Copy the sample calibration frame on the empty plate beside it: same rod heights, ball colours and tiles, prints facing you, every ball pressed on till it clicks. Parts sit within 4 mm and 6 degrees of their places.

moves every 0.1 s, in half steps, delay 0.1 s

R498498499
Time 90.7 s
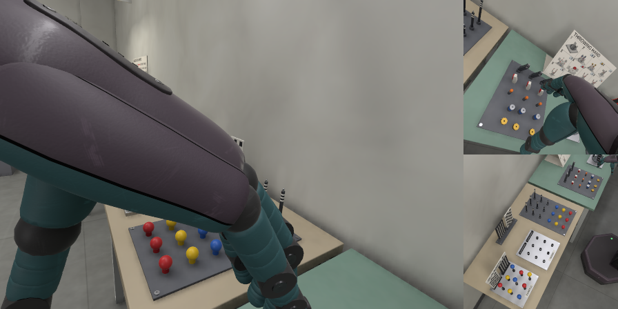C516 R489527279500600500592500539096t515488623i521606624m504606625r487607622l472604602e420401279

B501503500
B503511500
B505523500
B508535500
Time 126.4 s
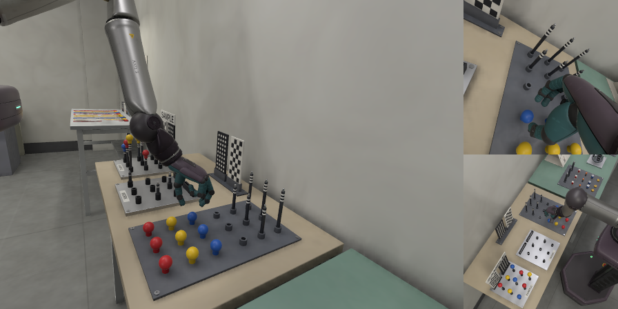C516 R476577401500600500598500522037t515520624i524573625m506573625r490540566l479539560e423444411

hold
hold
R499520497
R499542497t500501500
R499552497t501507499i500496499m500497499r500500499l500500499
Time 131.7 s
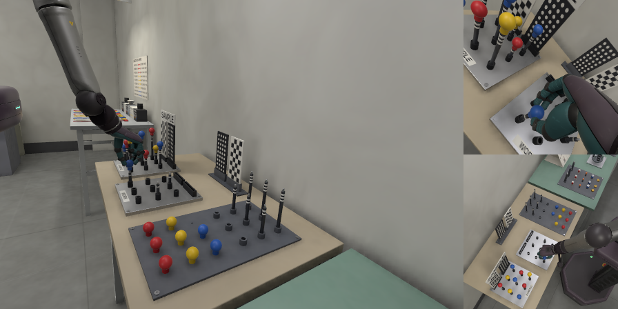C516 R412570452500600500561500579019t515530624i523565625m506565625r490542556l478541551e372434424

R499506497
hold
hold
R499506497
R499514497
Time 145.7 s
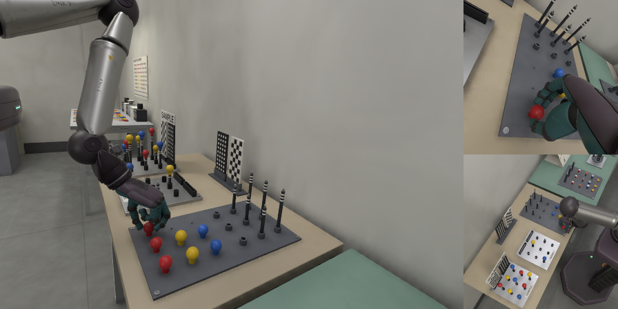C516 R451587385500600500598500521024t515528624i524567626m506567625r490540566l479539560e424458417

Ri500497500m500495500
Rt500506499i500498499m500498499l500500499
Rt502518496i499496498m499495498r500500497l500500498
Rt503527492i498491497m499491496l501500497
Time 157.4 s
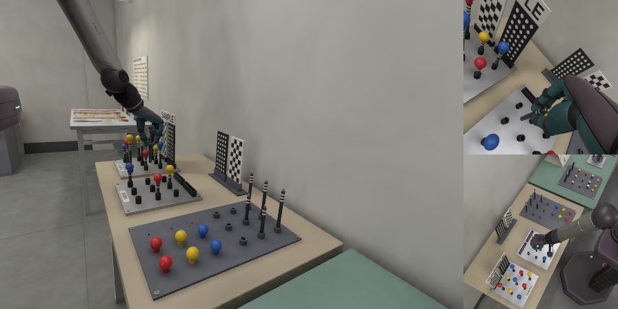C516 R426554459500600500563500578001t515537624i524552626m506554625r490541563l479540557e383423415

R494524498
hold
hold
hold
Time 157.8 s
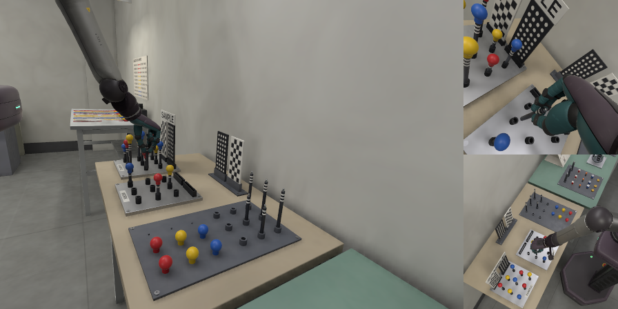C516 R425558460500600500561500579001t515537624i524552626m506554625r490541563l479540557e384425417

R500516500
R499532502
R499546502
R500546500
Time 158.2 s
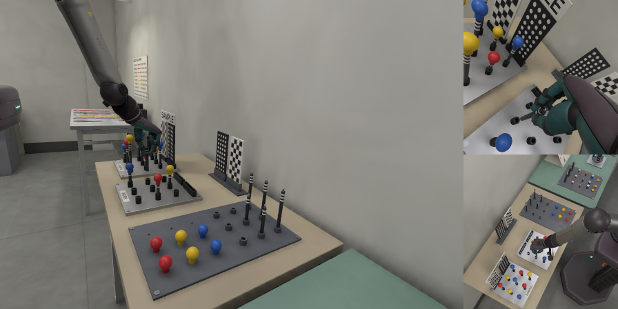C516 R425563460500600500561500579001t515537624i524552626m506554625r490541563l479540557e384429419

R499538497
R498532496
R497528498
R498530496
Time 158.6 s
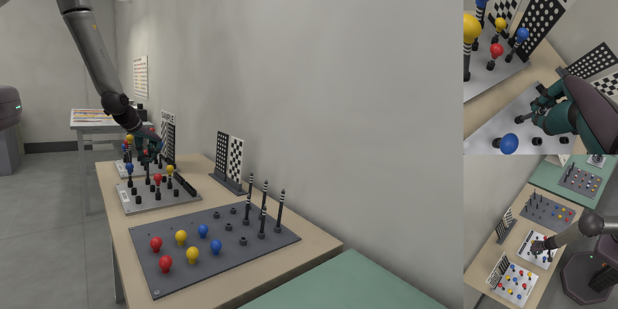C516 R425569460500600500561500579001t515537624i524552626m506554625r490541563l479540557e385434423

R499528497
R499522497
R499512497
hold
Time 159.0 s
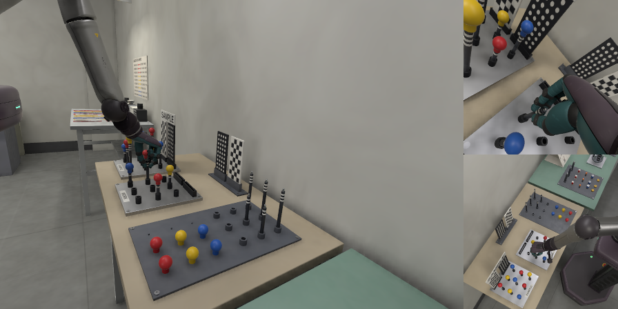C516 R425574460500600500561500579001t515537624i524552626m506554625r490541563l479540557e386438425

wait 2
Ri500499500
Rt500501500m500499500
Rt500499500i500501500m500501500
Rt500496500i500503500m500503500
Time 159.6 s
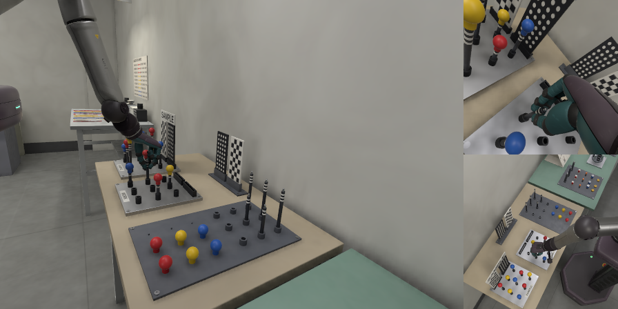C516 R425574460500600500561500579002t515536625i524553626m506554626r490541563l479540557e386438426

Rt500495500i500506500m500506500
Rt500492499i501514500m500510499r500500502l500500501
Rt500496500i500509500m500507500l500500502
Ri500505499
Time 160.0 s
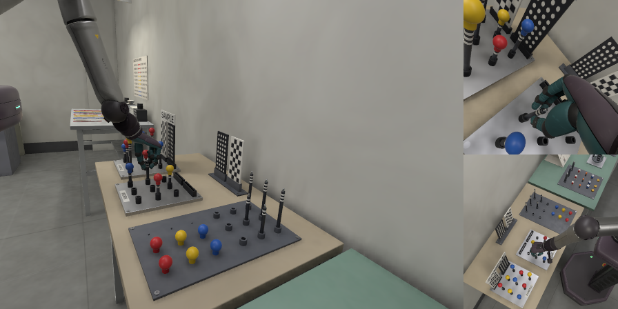C516 R425574460500600500561500579016t515530624i524562626m506562625r490541564l478540557e386438425

Rt500501500r500499502
Rt500501500l500499501
R498494499
R499478497
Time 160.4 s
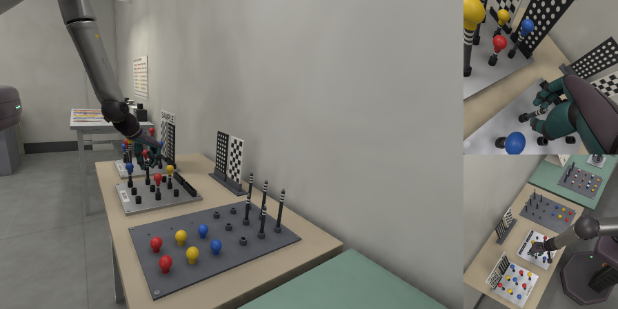C516 R425574460500600500561500579018t515530624i524564625m506564626r490540566l478539559e386438425

R502458497l501500500
R519438486
R539430473500502500500
R569440454500508500500
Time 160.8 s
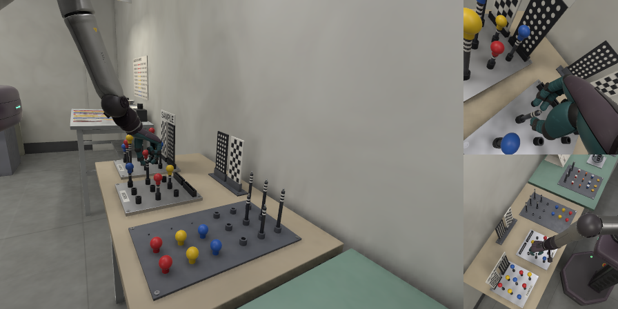C516 R426567459500600500561500579018t515530624i524564625m506564626r490540566l479539559e388431420

R592456440500518500500
R607472433500524500500
R612478429500526500500
R613484427500526500500
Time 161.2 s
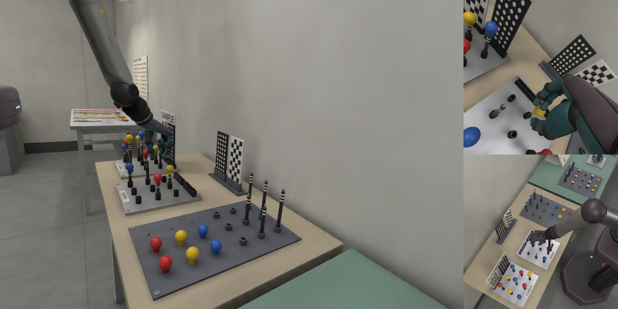C516 R442559450500600500569500573018t515530624i524564625m506564626r490540566l479539559e399425412

R614486428500526500500
R614490428500526500500
R614492428500526500500
R613494427500526500500
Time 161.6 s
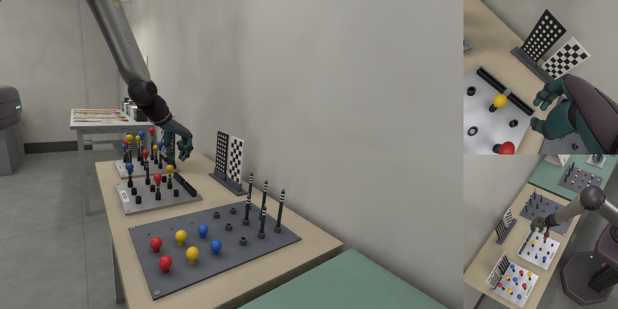C516 R461557438500600500579500561018t515530624i524564625m506564626r490540566l479539559e411425404

R613494427500526500500
R614496428500526500500
R614498428500526500500
R614502428501526498500
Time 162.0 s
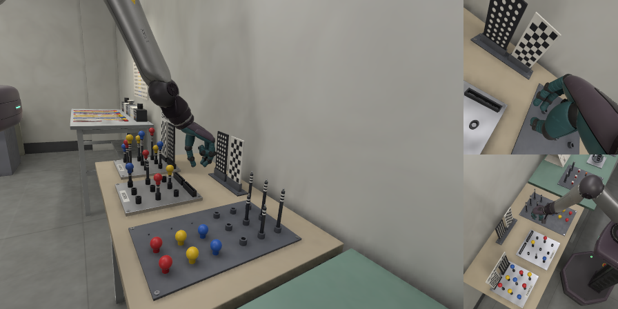C516 R481557426499600500588500548018t515530624i524564625m506564626r490540566l479539559e423427396

R613504427499526497500
R613506427499526497500
R609510429500526500500
R599516437500526500500
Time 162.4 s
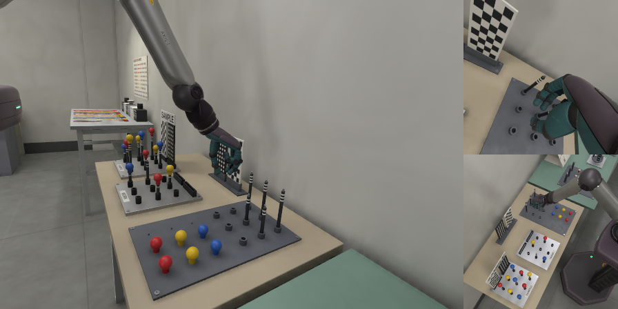C516 R501558414500600500594500534018t515530624i524564625m506564626r490540566l479539559e433432389

R581520447500524500500
R553524465501518498500
R527522479
R510516492
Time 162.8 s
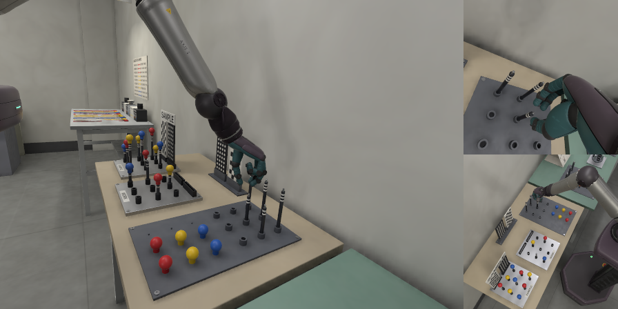C516 R514562405499600500598501522018t515530624i524564625m506564626r490540566l479539559e438438386

hold
hold
hold
R497532501
